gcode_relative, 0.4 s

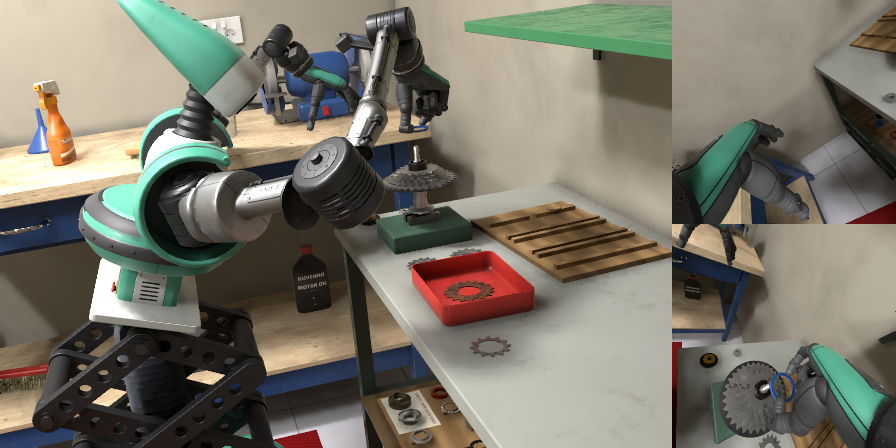R 513 -116 1025, -3 3 -100, 71 70 0, 22, tips 17 21 107, 17 71 108, 6 45 64, -10 42 58, -22 42 53. L 453 298 984, 0 -1 -100, -100 0 0, 96, tips 15 12 123, 21 -106 124, 4 -106 125, -13 -107 122, -28 -104 102. Base. Camera 109 -1364 1315, 18 93 -32, 97 -22 -12

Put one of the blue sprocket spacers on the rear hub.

T1 G91 G1 X-0.5 Y8.2 Z-41.8 A0.0 B0.0 C0.0 S6.5
